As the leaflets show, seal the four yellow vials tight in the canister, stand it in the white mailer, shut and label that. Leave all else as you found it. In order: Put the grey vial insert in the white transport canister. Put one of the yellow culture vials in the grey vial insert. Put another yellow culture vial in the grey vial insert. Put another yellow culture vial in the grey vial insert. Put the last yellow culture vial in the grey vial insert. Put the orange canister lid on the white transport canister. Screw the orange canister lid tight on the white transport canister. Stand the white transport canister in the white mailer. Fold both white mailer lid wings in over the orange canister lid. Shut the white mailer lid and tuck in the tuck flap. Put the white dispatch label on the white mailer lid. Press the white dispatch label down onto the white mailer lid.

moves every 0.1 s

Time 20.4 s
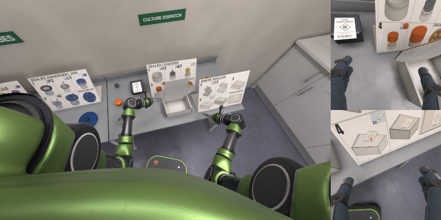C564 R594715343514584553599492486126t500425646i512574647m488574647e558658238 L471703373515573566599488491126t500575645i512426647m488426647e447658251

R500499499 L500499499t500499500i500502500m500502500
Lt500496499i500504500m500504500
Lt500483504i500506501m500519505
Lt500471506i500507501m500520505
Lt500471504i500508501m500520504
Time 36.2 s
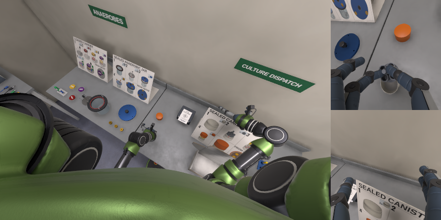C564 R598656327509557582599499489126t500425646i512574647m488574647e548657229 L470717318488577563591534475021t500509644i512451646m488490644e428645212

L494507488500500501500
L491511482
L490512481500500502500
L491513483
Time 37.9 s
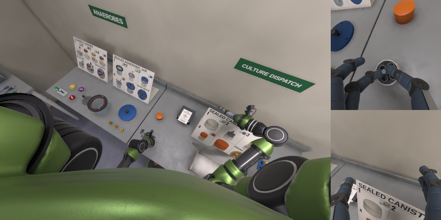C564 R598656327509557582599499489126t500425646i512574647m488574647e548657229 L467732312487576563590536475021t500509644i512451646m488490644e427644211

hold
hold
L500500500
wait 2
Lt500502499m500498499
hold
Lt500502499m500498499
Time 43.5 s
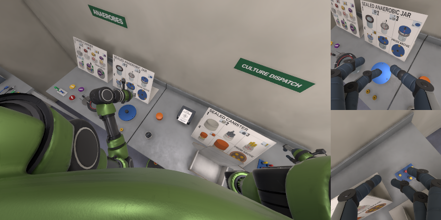C564 R671681270532590530551510415034t500482646i512550646m488517647e579655236 L440657356484575564598522498033t500517645i512451646m488484647e448658249

R517565479484503517500 L431484509511491498500
R511568483484501517500 L433506501511492496500
R508568486484500517500 L436523496512494494500
R505567488485499516500 L440533494511496493500
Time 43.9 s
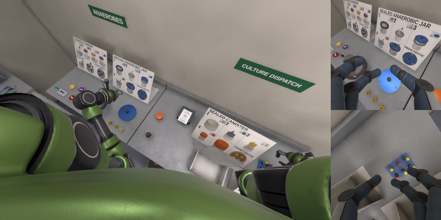C564 R675704263513598512548504412034t500482646i512550646m488517647e589652236 L417657358482567572598516509033t500517645i512451646m488484647e449658252

R503562490487499515500 L445531496510497494500
R501552494490500511500 L456519501507498495500
R499539496492501507500 L467507504
R498524498495501504500 L480500505502499498500
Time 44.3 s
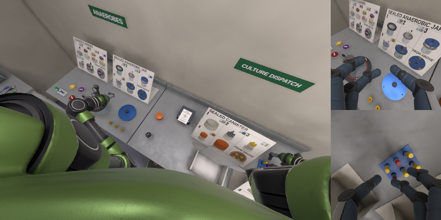C564 R676719261501600502548501412034t500482646i512550646m488517647e599647238 L405663358484563576599511512033t500517645i512451646m488484647e449658253

hold
hold
hold
hold
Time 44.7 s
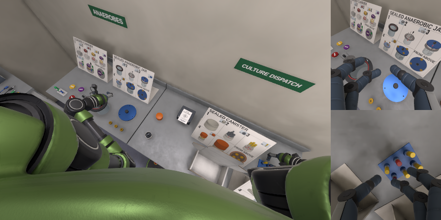C564 R676722261500600500547500412034t500482646i512550646m488517647e601646239 L403663359484562577599510512033t500517645i512451646m488484647e448658254

hold
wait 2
R499499500 L498500499
L497500498
hold
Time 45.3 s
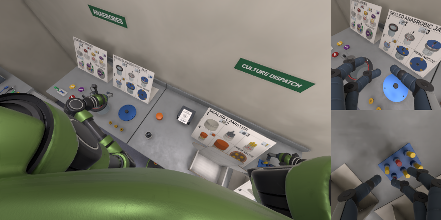C564 R676722261500600500547500412034t500482646i512550646m488517647e601646239 L403663359484562577599510512033t500517645i512451646m488484647e448658254

hold
hold
hold
R501505499
R502512498
